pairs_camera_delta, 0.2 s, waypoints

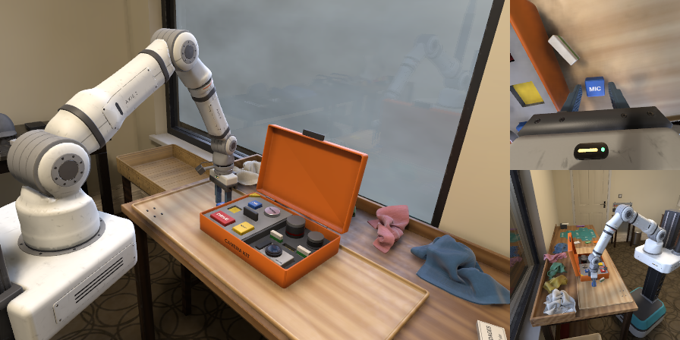R -114 117 1278, -5 92 39, -60 -34 72, 50. Camera 645, 5 -92 -39

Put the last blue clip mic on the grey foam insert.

position x=+0 y=+1 z=+1 grip=-40
